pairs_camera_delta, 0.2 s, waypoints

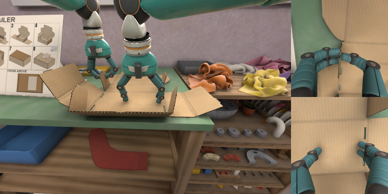R -11 0 353, 4 73 68, 100 -2 -4, 90, tips 0 -54 146, 12 53 147, -12 53 147. L -167 -78 453, 1 80 60, 100 0 -3, 0, tips 0 10 129, 12 -5 130, -12 -5 129. Base. Head 0 29. Camera 1039, 0 -88 -48

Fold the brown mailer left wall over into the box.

R: position x=+2 y=+15 z=+7 rotation rx=-0.5 ry=-0.5 rz=-0.4 grip=-15 thumb thumb_x=+0 thumb_y=+1 thumb_z=+1 index index_x=+0 index_y=+0 index_z=+0 middle middle_x=+0 middle_y=-10 middle_z=+1 | L: position x=+0 y=+1 z=-22 rotation rx=+4.0 ry=-0.2 rz=+0.4 thumb thumb_x=+0 thumb_y=-13 thumb_z=-9 index index_x=+0 index_y=+10 index_z=-7 middle middle_x=+0 middle_y=+10 middle_z=-6 | base forward=+1 left=+0 turn_left=+0.1 | head pan=-0.3 tilt=-0.5
